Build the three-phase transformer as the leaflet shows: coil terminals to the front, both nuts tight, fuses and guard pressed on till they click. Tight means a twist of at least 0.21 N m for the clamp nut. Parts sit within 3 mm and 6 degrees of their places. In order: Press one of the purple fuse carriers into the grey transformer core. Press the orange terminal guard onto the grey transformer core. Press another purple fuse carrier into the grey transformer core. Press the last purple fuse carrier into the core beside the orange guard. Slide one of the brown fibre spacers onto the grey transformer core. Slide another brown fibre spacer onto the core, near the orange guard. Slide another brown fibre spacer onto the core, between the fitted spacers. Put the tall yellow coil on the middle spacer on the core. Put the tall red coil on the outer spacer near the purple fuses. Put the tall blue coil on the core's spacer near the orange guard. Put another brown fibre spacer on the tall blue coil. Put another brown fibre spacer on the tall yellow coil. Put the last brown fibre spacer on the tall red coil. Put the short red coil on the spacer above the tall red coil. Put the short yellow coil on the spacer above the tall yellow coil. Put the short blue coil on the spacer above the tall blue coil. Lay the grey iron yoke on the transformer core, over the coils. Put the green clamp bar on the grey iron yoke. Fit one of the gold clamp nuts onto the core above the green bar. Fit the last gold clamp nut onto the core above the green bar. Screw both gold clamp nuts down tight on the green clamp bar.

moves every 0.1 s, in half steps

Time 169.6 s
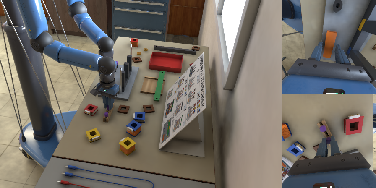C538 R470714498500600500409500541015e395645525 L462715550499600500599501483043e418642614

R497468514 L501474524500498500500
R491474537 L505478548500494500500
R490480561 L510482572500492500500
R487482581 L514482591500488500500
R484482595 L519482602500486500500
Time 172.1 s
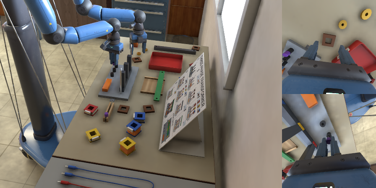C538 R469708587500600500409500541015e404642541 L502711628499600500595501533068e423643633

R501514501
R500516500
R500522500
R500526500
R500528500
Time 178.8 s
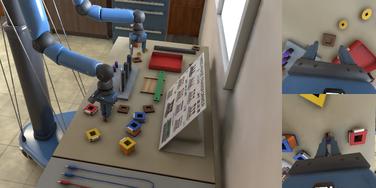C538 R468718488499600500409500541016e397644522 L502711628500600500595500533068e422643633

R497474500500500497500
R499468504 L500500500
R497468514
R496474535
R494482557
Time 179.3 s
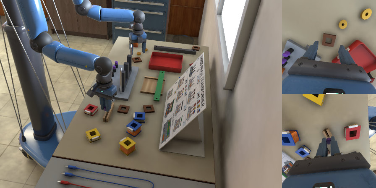C538 R467710492501600500409501542016e394645524 L502711628500600500595500533068e422643633

R493484578
R491484590
R490486600
R491488602
R492490603
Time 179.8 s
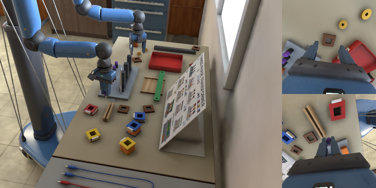C538 R465706517501600499409501541015e385645528 L502711628500600500595500533068e422643633

R495494603
R497498605
R499500605
R502502605
R505504605
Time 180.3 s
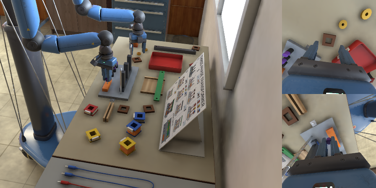C538 R464705545501600499409501541015e385645528 L502711628500600500595500533068e422643633

R509504603
R514502599
R514502588
R511504574
R507506555
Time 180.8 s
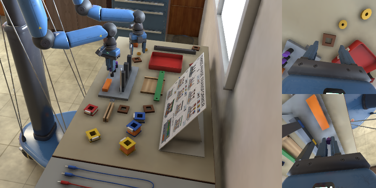C538 R466707570501600499409501541015e395645533 L502711628500600500595500533068e422643633

R504504535
R501502516
R500500506
hold
hold
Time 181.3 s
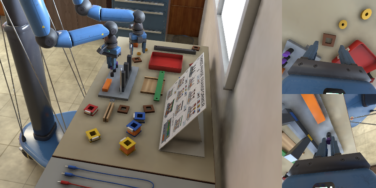C538 R467707575501600500409501541015e397644535 L502711628500600500595500533068e422643633

R501504499501500501500
R503510500
R501516501
R500518500
R500520500
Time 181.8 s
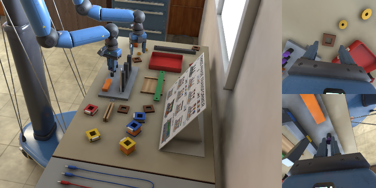C538 R467711575500600500409500541015e398644535 L502711628500600500595500533068e422643633

R500524500
R500528500
R500526500
R500522500
hold
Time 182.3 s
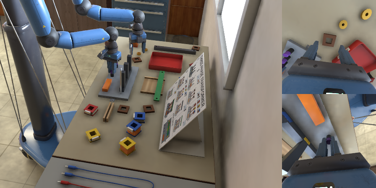C538 R467715575500600500409500542016e399644535 L501711628501600500595499533068e422643633

hold
hold
R500506500
R499498499
R499496499
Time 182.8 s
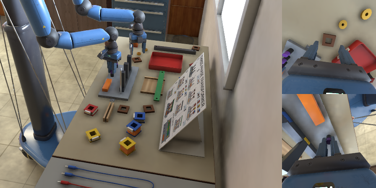C538 R467715575500600500409500541015e398644535 L502711628500600500595500533068e422643633

hold
hold
L499510499
L499524499
L497538500501500501500
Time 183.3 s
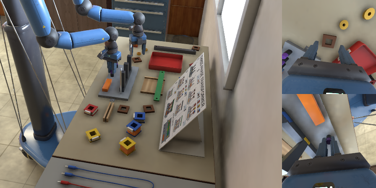C538 R467715575500600501409500541016e398644535 L502715628500600500595500533068e423643633

L497544500
L497540500
R500496500500500500516 L497528500500500500460
L497516500500500500460
L500506500499500499460
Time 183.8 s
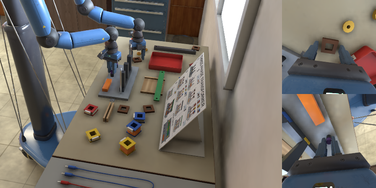C538 R467714575500600501409500541025e398644535 L501723628499600500595500532065e425643633

hold
R499500499 L500500500500500500460
L499500499500500500490
L499500499500500500490
L500500500500500500490
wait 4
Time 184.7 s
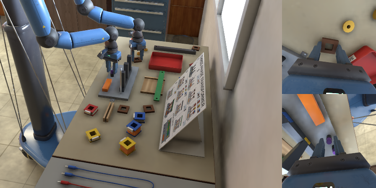C538 R467714575500600501409500541032e398644535 L501723628500600500595500533049e425643633

R501488501 L499486501
R501474501499498501500 L500470503
R500454500499496501500 L501454501
R503434500500494500500 L500444500
R511418497500488500500 L500448500
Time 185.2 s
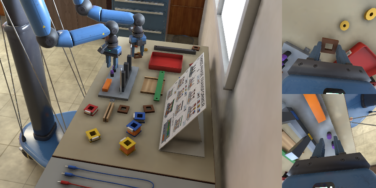C538 R467704575500600500408500539032e398644535 L501714628500600500595500533049e422643633

R523410494500484500500 L500464500
R538422490500480500500 L500482500
R555442485499478501536
R572462474499476501500
R584480462500474500500
